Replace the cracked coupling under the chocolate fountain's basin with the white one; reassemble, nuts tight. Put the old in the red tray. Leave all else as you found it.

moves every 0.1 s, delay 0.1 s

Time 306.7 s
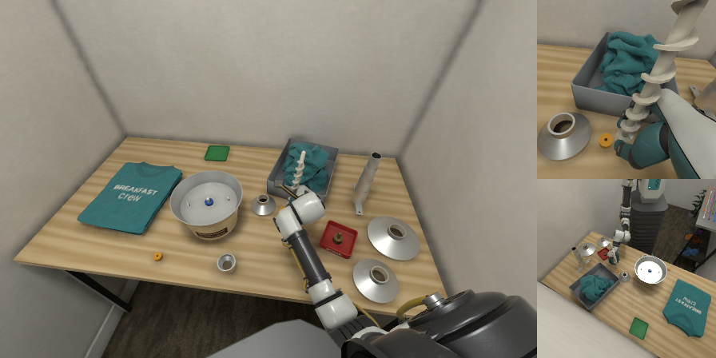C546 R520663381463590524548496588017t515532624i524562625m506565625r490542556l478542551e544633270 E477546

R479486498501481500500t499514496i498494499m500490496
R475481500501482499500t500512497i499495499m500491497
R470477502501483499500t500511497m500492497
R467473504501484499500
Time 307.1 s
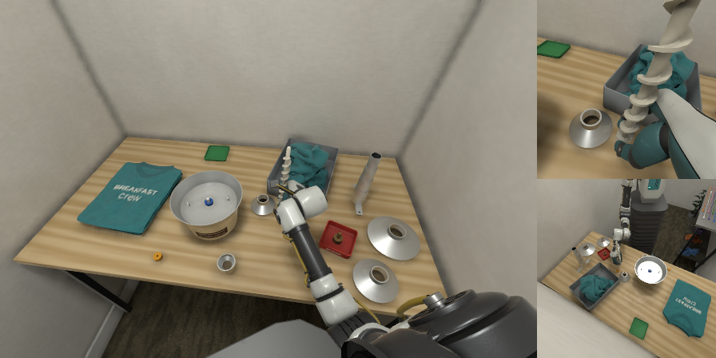C546 R511657380458590515524495597018t514531624i523562625m507565625r490543556l478542551e544633271 E477546

R466472505501484500500t500512496
R466471505501484500500i499496499
R466472505501484499500
R466472505501484499500
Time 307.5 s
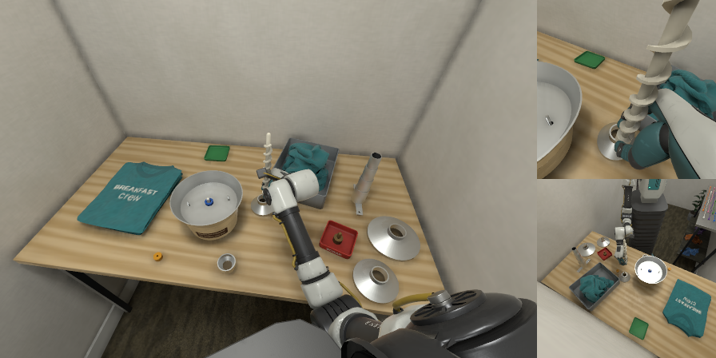C546 R496645382457590506499493600018t514531624i523562625m507565625r490543556l478542551e534630281 E477546

R466474505501484500500
R466476504502484500500
R465482501502483500500
R466489497501483499500
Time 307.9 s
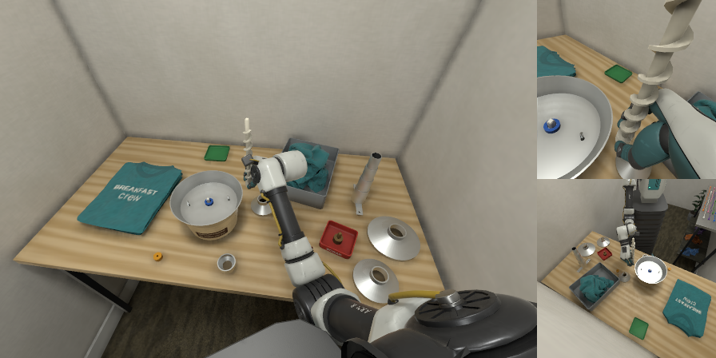C546 R484637383457590498479491597018t514531624i523562625m507565625r490543556l478542551e528626287 E477546

R466496495501482499500
R466499493501481499500
R465502492501480500500
R465502493501480500500t501513496i499495498m499491496
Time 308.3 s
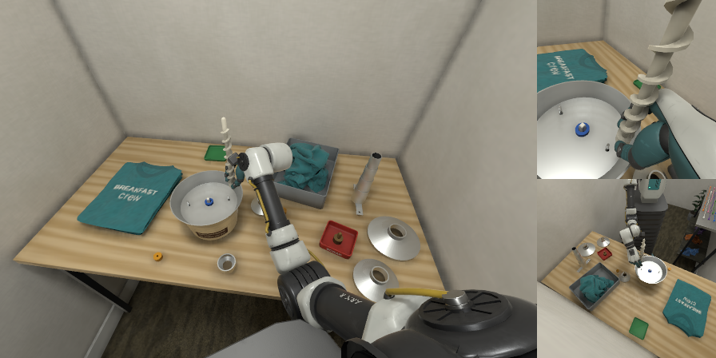C546 R470636381460591488454491588018t514531624i523562625m507565625r490543556l478542551e520622292 E477546

R465502493502480499500t501512497
R466502493502481499500t501514496
R469505493501483499500t502516495i499494498m500490496
R474508494501486500500t501514496i500495499m500491497
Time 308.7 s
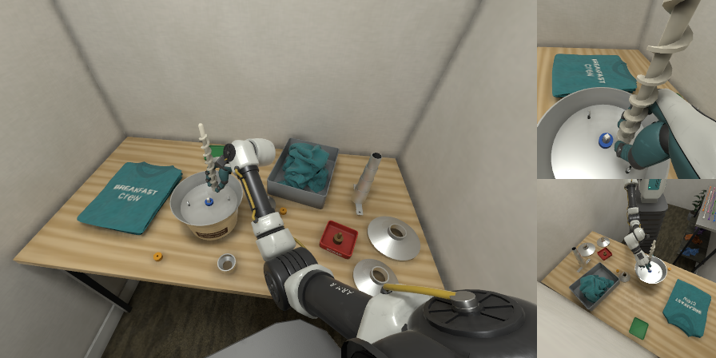C546 R455639378466592479429490570017t514531624i523562625m506564625r490543556l478542551e512615298 E477546

R483513496501491500500t501516495i500494498m500490496
R491516497500495500500t501514496i499495499m500491497
R497515497500498500500t501512497i499496499m500492497
R499510498
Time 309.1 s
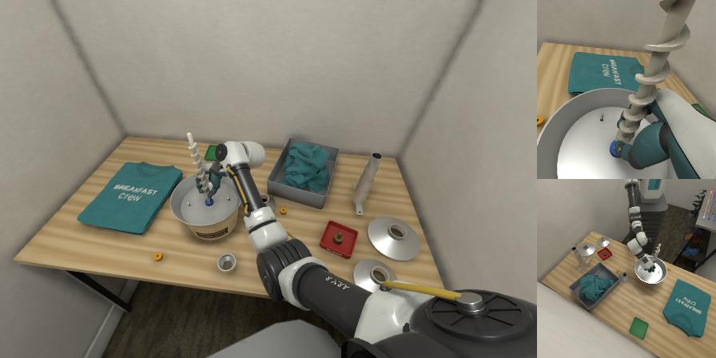C546 R450645377468592476423490563017t515531624i524562625m507564625r490543556l478542551e510613300 E477546

hold
R499500499
hold
hold
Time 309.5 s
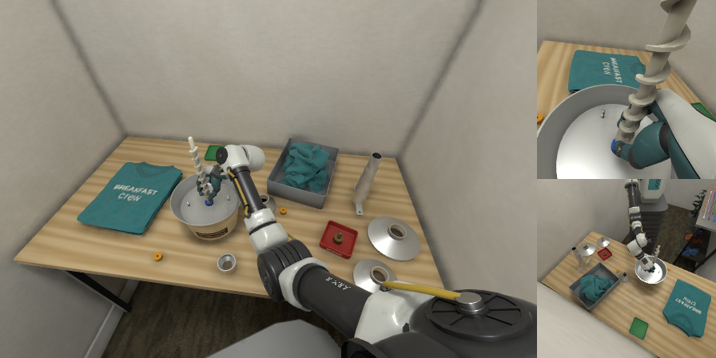C546 R450647377468592476423490563018t515531624i524562625m507564625r490543556l478542551e510613300 E477546

R500498499
hold
hold
R500498498
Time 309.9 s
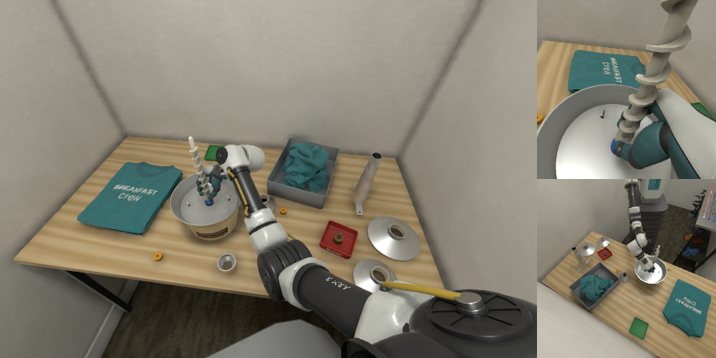C546 R450647377468592476423490563018t515531624i524562625m507564625r490543556l478542551e510613300 E477546

hold
hold
hold
R500498499498502499500
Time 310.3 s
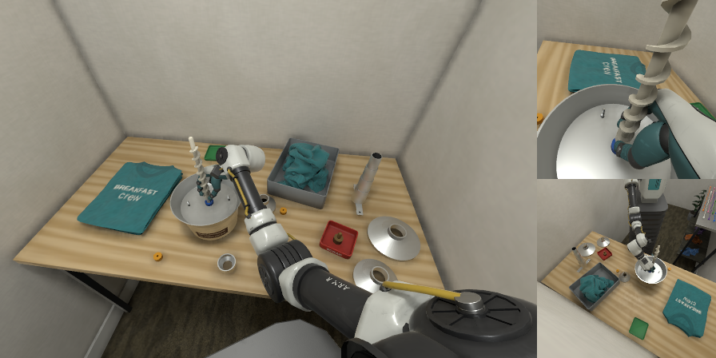C546 R450647377468592476423490563018t515531624i524562625m507564625r490543556l478542551e510613300 E477546

R499499500496503499500
R499502500
R499505499498501500500
R500507498
